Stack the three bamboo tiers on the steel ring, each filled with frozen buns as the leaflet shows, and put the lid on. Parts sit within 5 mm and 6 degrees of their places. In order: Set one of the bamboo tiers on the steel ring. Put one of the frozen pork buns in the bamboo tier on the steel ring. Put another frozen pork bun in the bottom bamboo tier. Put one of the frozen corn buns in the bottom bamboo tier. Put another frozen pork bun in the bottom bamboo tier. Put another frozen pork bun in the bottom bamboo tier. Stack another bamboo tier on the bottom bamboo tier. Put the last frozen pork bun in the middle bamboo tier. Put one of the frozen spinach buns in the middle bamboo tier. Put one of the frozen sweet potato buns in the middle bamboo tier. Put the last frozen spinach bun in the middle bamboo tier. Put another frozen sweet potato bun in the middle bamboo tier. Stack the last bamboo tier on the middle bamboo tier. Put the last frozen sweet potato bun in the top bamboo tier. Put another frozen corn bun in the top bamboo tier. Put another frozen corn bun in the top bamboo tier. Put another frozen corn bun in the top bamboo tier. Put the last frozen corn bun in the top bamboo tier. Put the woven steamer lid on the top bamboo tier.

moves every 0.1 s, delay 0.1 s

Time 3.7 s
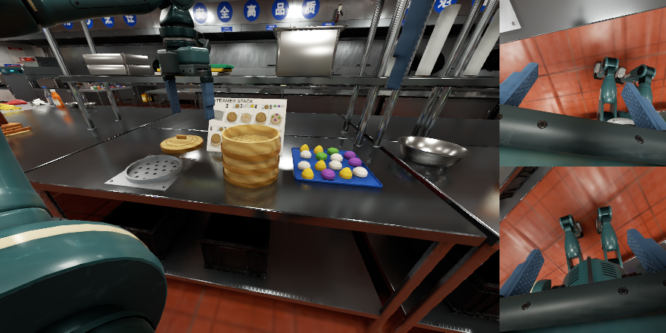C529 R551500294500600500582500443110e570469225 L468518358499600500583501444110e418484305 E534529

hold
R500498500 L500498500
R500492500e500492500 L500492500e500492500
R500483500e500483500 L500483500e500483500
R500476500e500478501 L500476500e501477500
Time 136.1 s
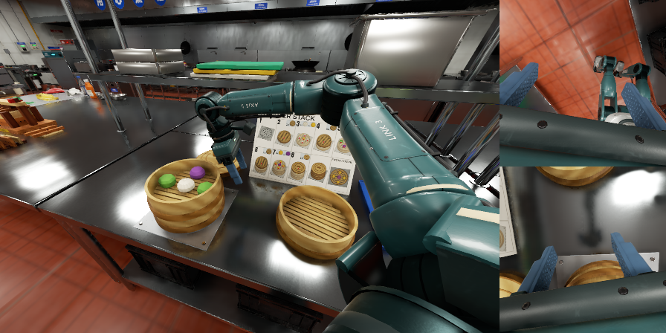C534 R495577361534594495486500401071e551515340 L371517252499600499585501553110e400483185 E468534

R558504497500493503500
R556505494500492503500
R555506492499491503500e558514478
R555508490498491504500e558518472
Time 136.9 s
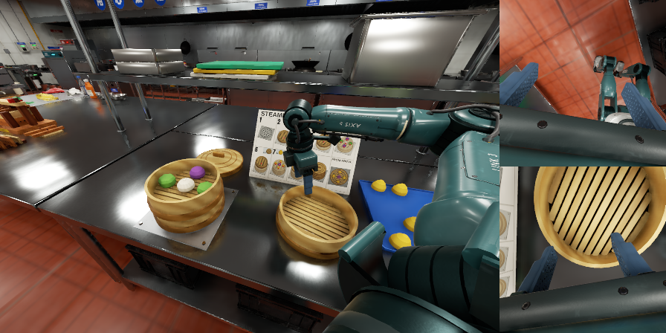C534 R545582354522597501513498401071e601529321 L371516252499600499585501553110e400483185 E468534

R552510482499491503500
R553511481498492504500
R553511482498492503500e524528444
R554512482498492503500e520513442
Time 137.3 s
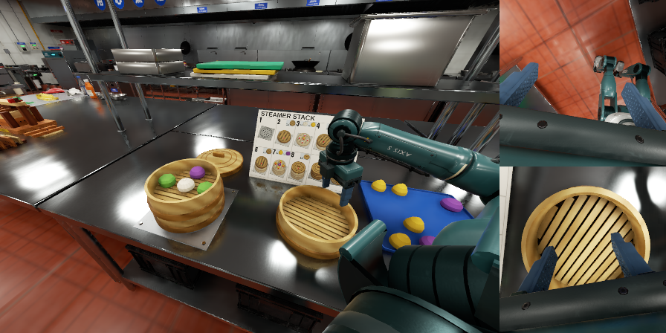C534 R567586347516599502526498403071e616547300 L371516252499600499585501553110e400483185 E468534

R554511481499492503500e516502441
R554510481499492503500e513493441
R553510482499492503500e508484448
R554510482498491503500
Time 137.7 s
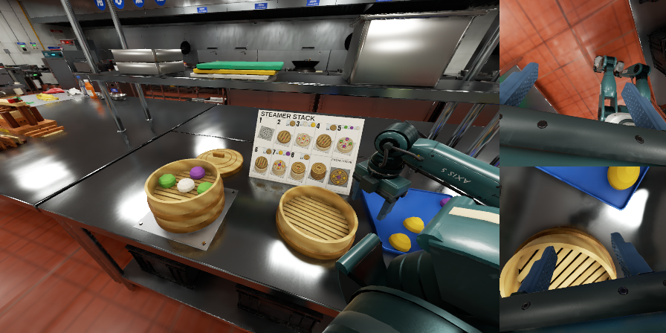C534 R590591339511599502537498407071e623550275 L371517252499600499585501553110e400483185 E468534

R554510481499491503500
R554511481499491504500e497504463
R552511481499492504500e496504471
R548510483499492503500e496504478
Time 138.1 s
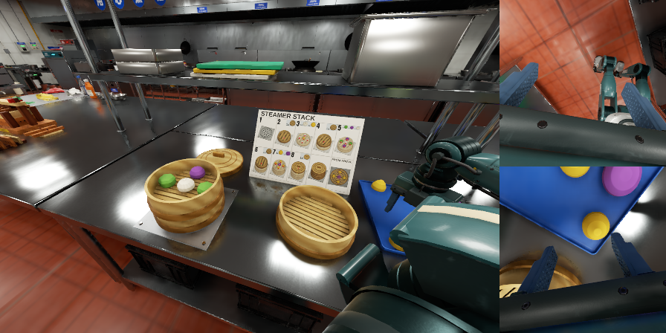C534 R612595331506600501549498413071e624547257 L371516252499600499585501553110e400483185 E468534

R542508485499493502500
R532506489499495501500
R521504493499497501500
R510502496500498500500
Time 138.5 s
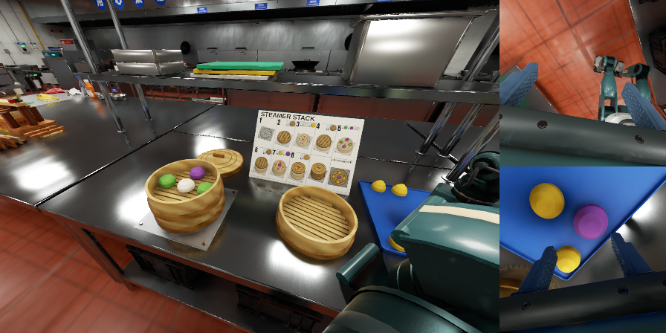C534 R630599324501600500557499418071e622548250 L371517252499600499585501553110e399483185 E468534

R503501499500499500500
hold
hold
R501511500
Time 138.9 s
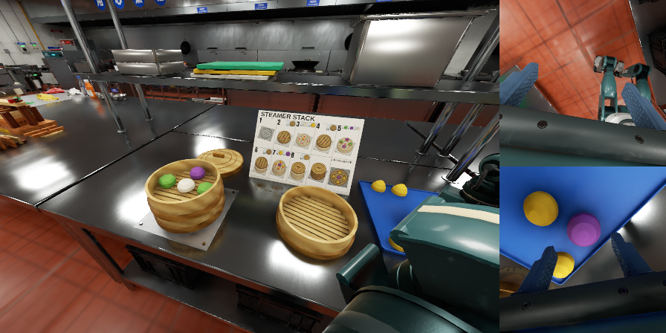C534 R632600324501600500558499419071e622548249 L371517252499600499585501553110e400483185 E468534

R501522499e499507499
R501528499e498512498
R501528500
R501522500
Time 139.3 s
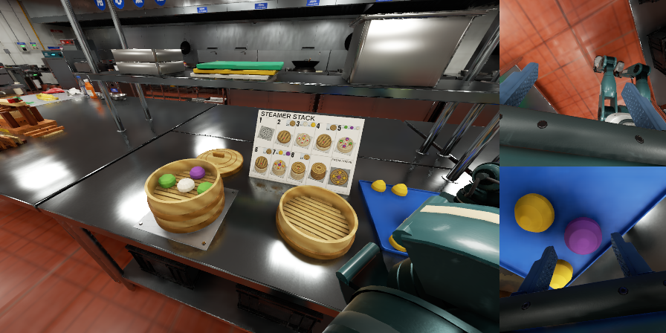C534 R633607323501600500558499419071e622550249 L371517252499600499585501553110e400483185 E468534

R500514500500500500460
R500508500501500500460
R500504500500500500460
R500501500500500500460
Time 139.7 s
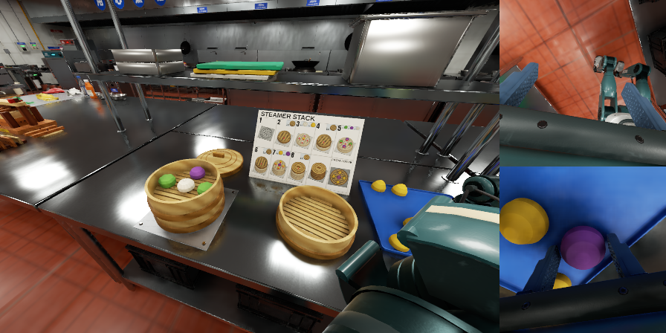C534 R633613323501600500558499419062e622552249 L371517252499600499585501553110e400483185 E468534

R500500500500500500490
R500501500500500500490
R500501500500500500490
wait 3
R500489500
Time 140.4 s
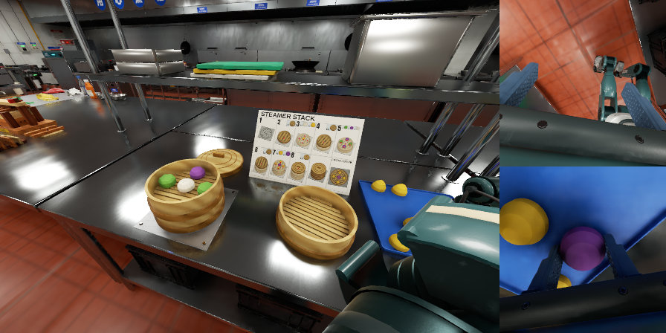C534 R633614323501600500558500419054e622552249 L371517252499600499585501553110e400483185 E468534

R498478500e501494499
R490468501e501493499
R478465502500498500500e501493500
R464472505500496500500e501495502
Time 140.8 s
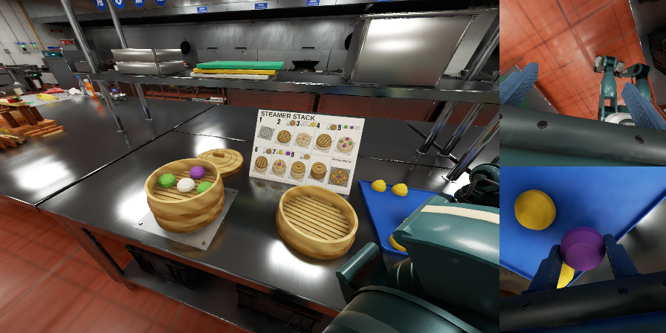C534 R630604324501600500559500419054e622550249 L371516252499600499585501553110e400483185 E468534

R451483506500495500500e502497507
R445490507499495500500e503499512
R444491506499494500500e503500518
R445489507500494501500e503498522
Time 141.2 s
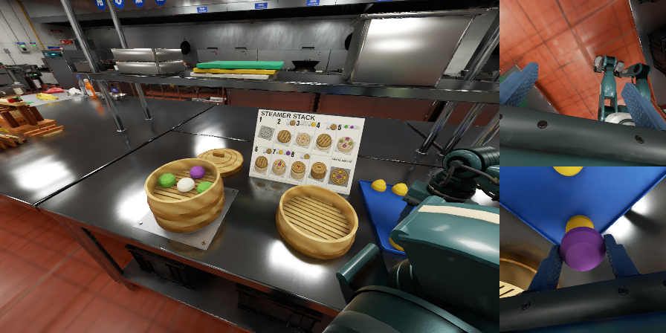C534 R610597326502600500564499423054e623548251 L371516252499600499585501553110e400483185 E468534

R446490507500495501500e503498527
R445490507500495501500e503499531
R444491507500494500500e501498539
R445491506500494500500
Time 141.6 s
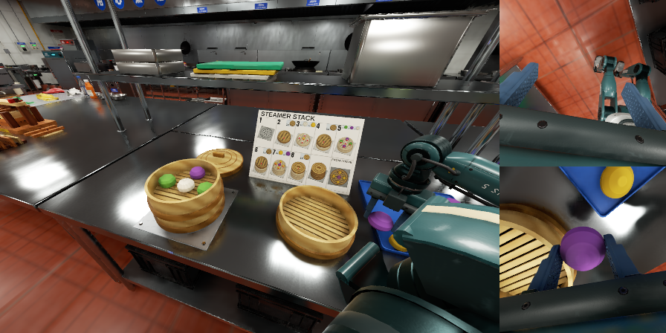C534 R587593329501600500570499429054e624547262 L371517252499600499585501553110e400483185 E468534

R445490507500495501500
R445490507500495501500
R444490507500495500500
R444490506500494500500
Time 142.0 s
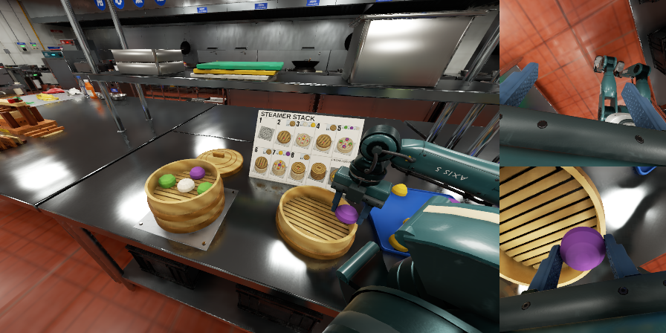C534 R564589332501600500575499434054e622544282 L371517252499600499585501553110e400483185 E468534

R446490506500495501500
R446490507500495501500
R445490507500495501500
R445491507500494500500
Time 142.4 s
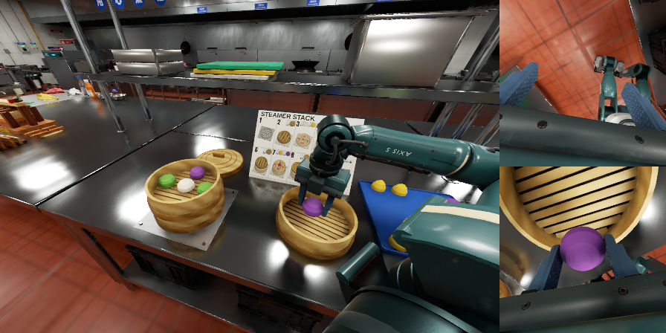C534 R544585334501600500580499439054e613539307 L371517252499600499585501553110e400483185 E468534

R445491507500494500500
R444490507500495501500e453484541
R445490507500495501500
R446489507501495500500
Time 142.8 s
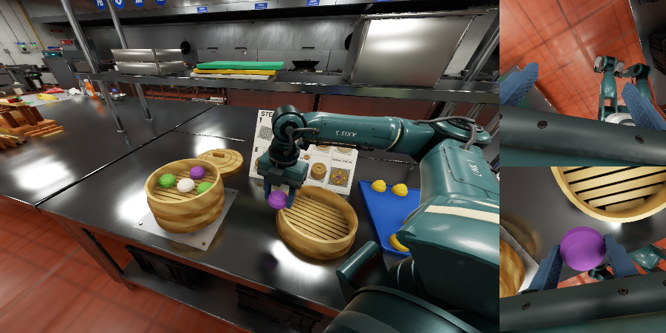C534 R518581338501600500584499447054e594533327 L371517252499600499585501553110e400482185 E468534

R445490506500494501500
R445491506500494501500
R444492507500493501500
R445494507501492501500
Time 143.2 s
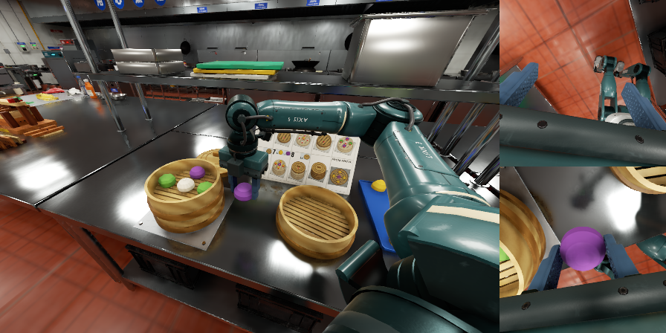C534 R495577340501600500589499454054e572528338 L371516252499600499585501553110e400482185 E468534

R445495507501492501500e446493508
R444497507500494500500e445493504
R444499507500496500500e445496500
R445501507501496501500e446498496
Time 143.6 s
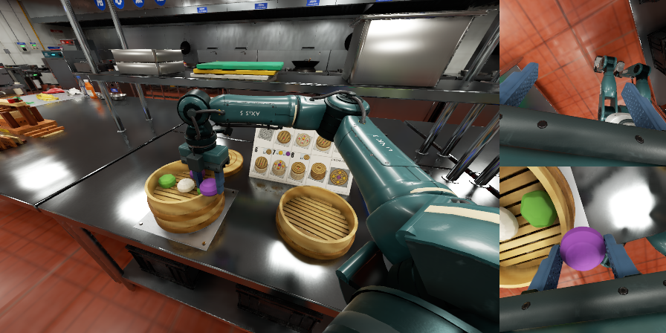C534 R472576343501600499593499463054e549525342 L371517252499600499585501553110e400483185 E468534

R446502508501496501500
R451504507501496501500
R457505506501496500500
R468505505501497500500
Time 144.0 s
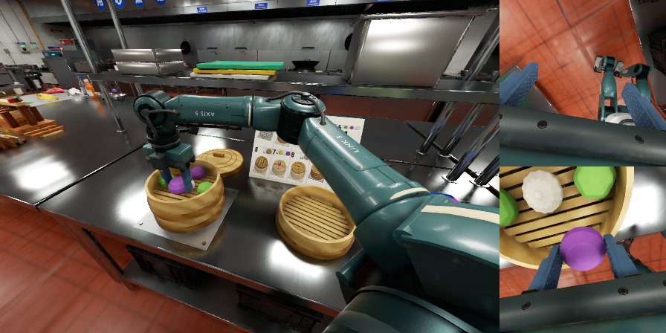C534 R452576345501600500595499467054e527525340 L371517252499600499585501553110e400483185 E468534

R479503504500498501500
R490502503500499501500
hold
hold
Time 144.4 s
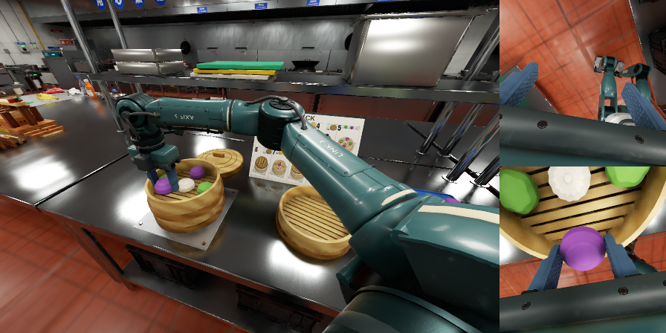C534 R442578347500600500596500470054e516526336 L371517252499600499585501553110e400483185 E468534

hold
hold
R501509501
R500518501
R500525501
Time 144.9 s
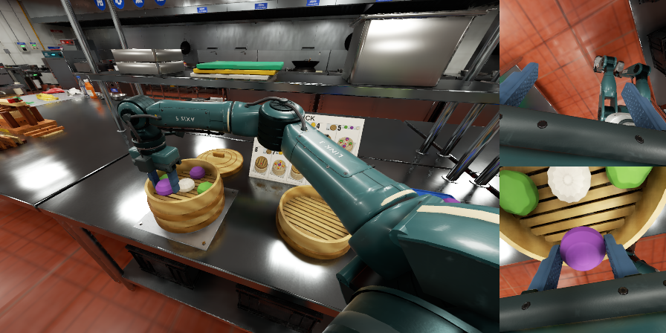C534 R442580347500600500596500471054e516527336 L371517252499600499585501553110e400483185 E468534

R500526501
R501523501
R501516500
R500511500
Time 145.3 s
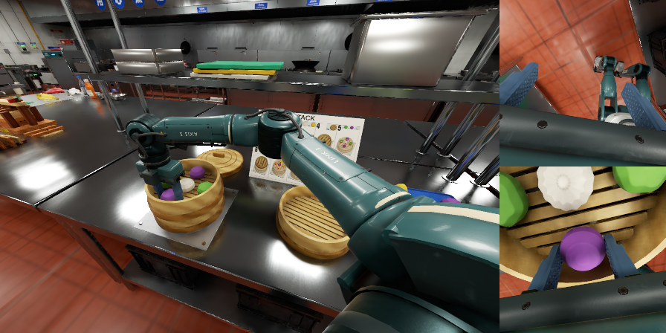C534 R442589347500600500596500471054e516532337 L371517252499600499585501553110e400483185 E468534

R500508500500499500514
hold
hold
hold
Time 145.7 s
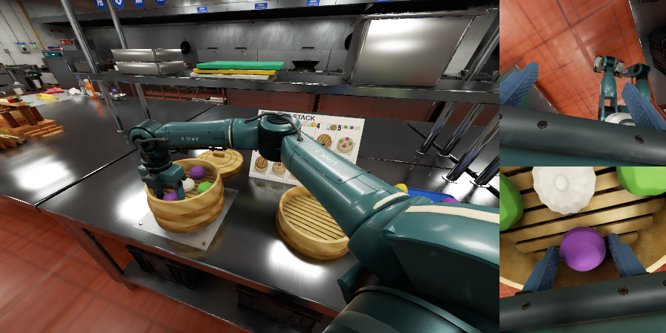C534 R442593347500600500596500471068e516534337 L371517252499600499585501553110e400483185 E468534

hold
hold
R500490500
R501478500
R505466499
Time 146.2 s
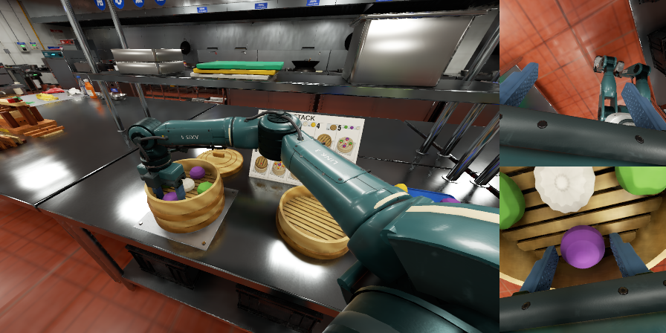C534 R442590347500600500596500471068e517533337 L371517252499600499585501553110e400483185 E468534

R513463497500499500462
R526473495500494500500
R539486493500488500500
R547496492500485500500
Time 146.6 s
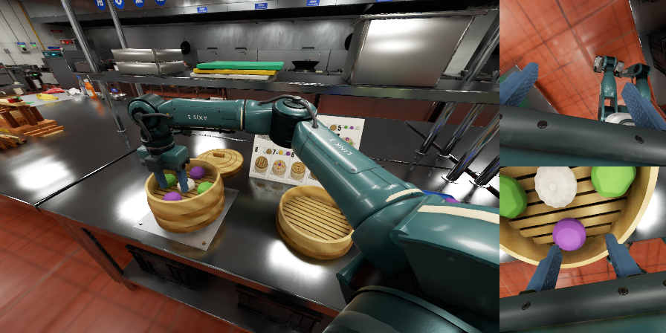C534 R450577346500600501597500477053e523527339 L371517252499600499585501553110e400483185 E468534

R551500491500485500500
R554503490499485500500
R554504490499485499500
R553506491499485499500e551501498
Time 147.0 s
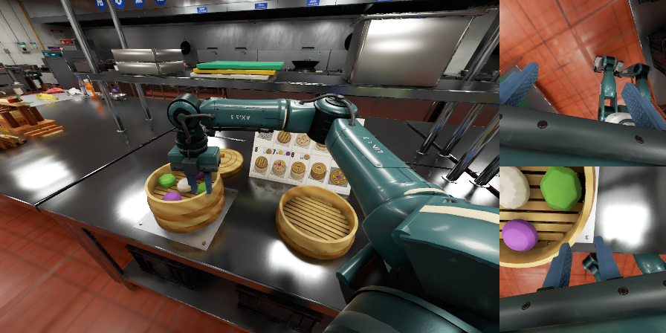C534 R471577342499600501600501498030e544527343 L371517252499600499585501553110e400483185 E468534

R553507491500485499500e552504495
R553509490500484500500e553507491
R553511490499484500500
R553513490499484499500
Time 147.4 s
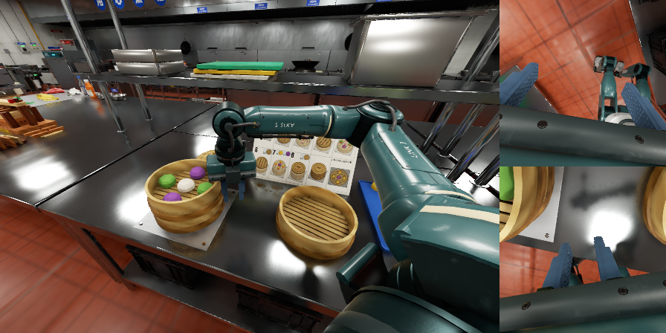C534 R493580338499600501598501521030e566529340 L371517252499600499585501553110e400482185 E468534

R551513491500485499500
R551515491500485499500
R550516491499486500500
R545515491499487500500
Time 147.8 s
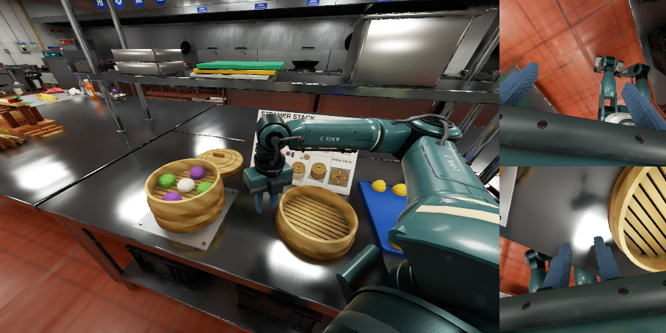C534 R515586334499600501591500542030e588534332 L371517252499600499585501553110e400483185 E468534

R537512493500489499500
R528509495500492499500
R519507497500494499500
R510504498
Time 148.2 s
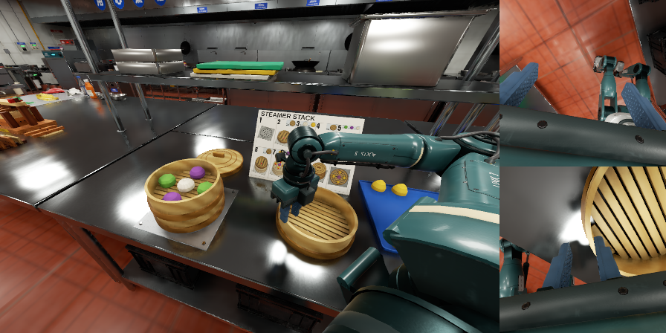C534 R529591331499600500584500554030e603537320 L371517252499600499585501553110e400483185 E468534

hold
hold
hold
R500511501
R501523502499501500500
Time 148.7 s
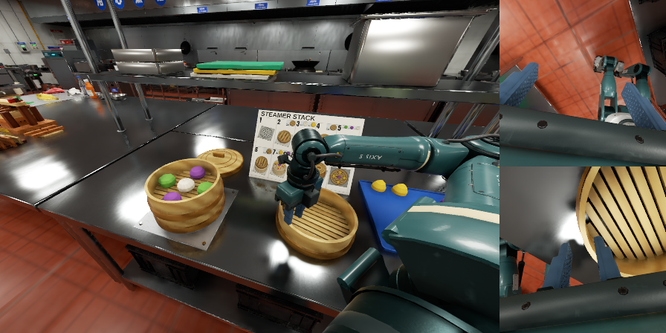C534 R531591331500600500583500556030e605538317 L371517252499600499585501553110e400483185 E468534

R501532502
R500533501
R500527500
R500518500500500500470
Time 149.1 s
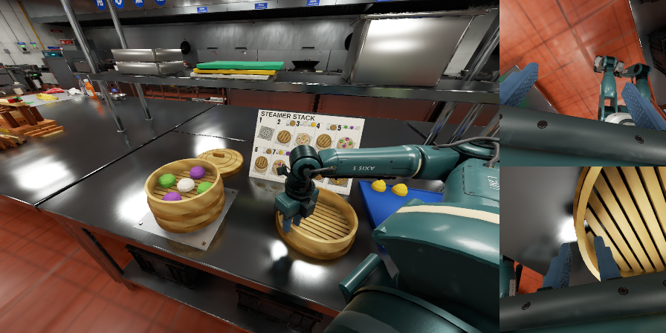C534 R531603331500600499583500555030e604540318 L371517252499600499585501553110e400483185 E468534

R500510500
hold
R500501500
R500500500
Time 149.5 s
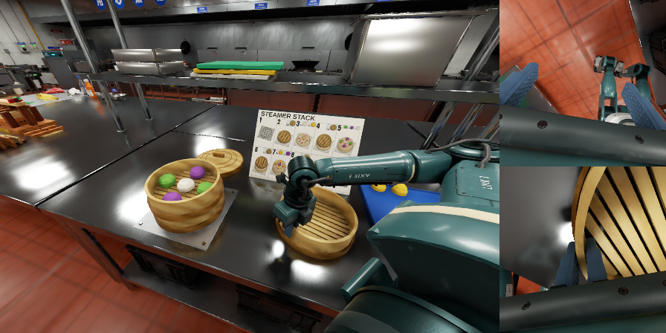C534 R531608331500600499583500555007e604540318 L371517252499600499585501553110e400483185 E468534

hold
R500500500500500501500
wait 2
R499489500
R497478500
R489467502501499500500
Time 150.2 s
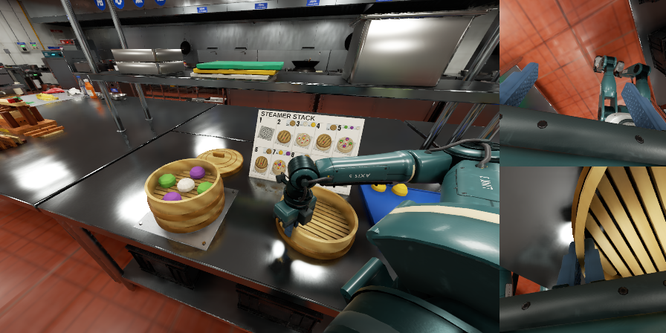C534 R531608331500600499583500556007e604540318 L371517252499600499585501553110e400483185 E468534

R479461503501497499500e481489519 Le500500499
R469459504501496499500
R464458504501496499500
R460461503500496499500
